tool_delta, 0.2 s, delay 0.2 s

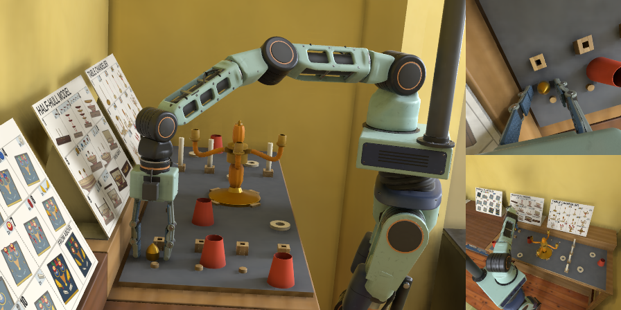R -141 581 1349, 0 100 0, 100 0 -8, 54. Base. Camera 1418, 2 26 97, 100 -6 0

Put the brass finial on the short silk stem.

R500500500500500500467 B500500500
